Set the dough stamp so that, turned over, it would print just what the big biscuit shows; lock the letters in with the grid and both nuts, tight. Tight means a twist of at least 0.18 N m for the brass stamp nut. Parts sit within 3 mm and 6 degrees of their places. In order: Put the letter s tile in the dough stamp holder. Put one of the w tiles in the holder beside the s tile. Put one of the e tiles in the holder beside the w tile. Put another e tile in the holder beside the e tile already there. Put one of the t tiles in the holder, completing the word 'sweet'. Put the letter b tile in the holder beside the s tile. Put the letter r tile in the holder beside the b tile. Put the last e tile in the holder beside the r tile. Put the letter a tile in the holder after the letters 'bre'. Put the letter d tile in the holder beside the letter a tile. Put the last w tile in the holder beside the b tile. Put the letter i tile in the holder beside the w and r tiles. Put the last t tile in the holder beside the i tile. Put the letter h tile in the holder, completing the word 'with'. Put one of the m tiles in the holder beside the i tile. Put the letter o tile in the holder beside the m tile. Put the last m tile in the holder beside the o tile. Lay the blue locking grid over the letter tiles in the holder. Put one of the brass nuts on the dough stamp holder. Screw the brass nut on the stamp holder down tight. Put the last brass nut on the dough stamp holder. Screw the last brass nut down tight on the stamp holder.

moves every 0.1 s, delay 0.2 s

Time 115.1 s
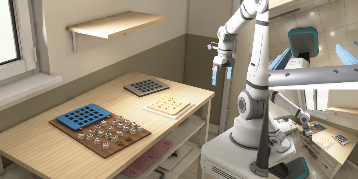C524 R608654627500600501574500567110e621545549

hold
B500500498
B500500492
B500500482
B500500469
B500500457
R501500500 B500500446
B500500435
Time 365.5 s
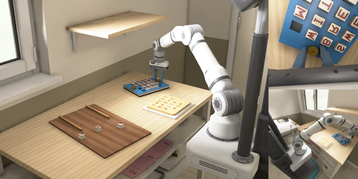C524 R541701748499600501409499542028e575607669

hold
hold
R499499500500505500500
R499499500500514500500
R500499501500526500500
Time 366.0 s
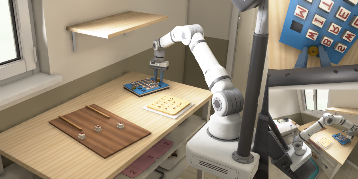C524 R541701748499600501409499542026e575607669

R500499501501539500500
R500499501501549500500
R500499501501555500500
R500500501501558500500
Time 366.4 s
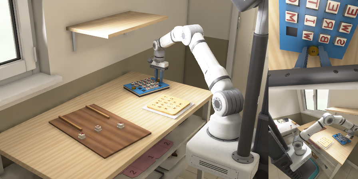C524 R541701748500600501434499575026e575607669

R500500501501560500500
R501500501501560499500
R501500500501560499500
R501500500501559499500
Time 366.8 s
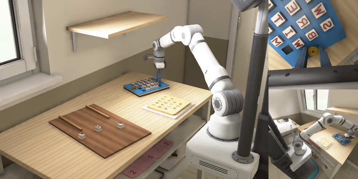C524 R541701748500600501510499600026e575608669

R501500500501560499500
R501500500501560499500
R501500500501560499500
R501500500501551499500
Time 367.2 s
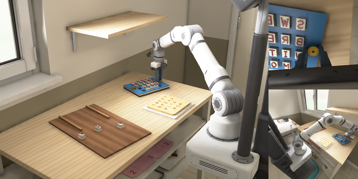C524 R541701748500600500581500559026e575608669

R501500499500536499500
R501500499500525499500
R501500499500521499500
R501500499500520499500
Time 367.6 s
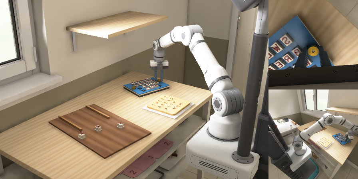C524 R541701748500600500600500500026e575608669

R501500499500519499500
R501500499500528499500
R500500499500543499500
R500500499500554499500
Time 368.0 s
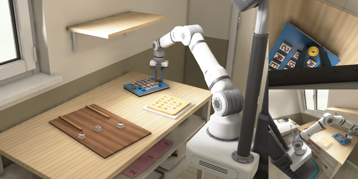C524 R541701748500600500596500472026e575608669

R500500499500559499500
R500500499499555499500
R500500499499546499500
R500500499500534500500
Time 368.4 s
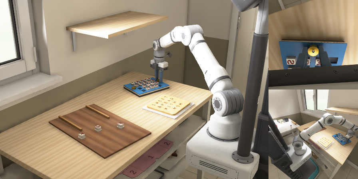C524 R541701748500600500551500414026e575608669

R500500499500521500500
R500500499499511500500
hold
hold
